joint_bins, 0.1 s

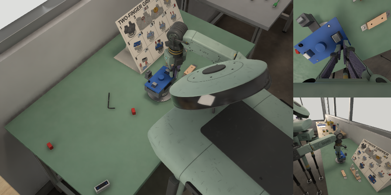R joints 103 105 -68 120 -66 101 41, 516 -245 116, 0 0 -100, -33 -95 0, 6. Torso joints 610. Base. Camera -106 454 1173, 45 -39 -80, -65 -76 0

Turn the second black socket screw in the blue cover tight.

129 132 126 128 130 125 146 0 128 128 128 128
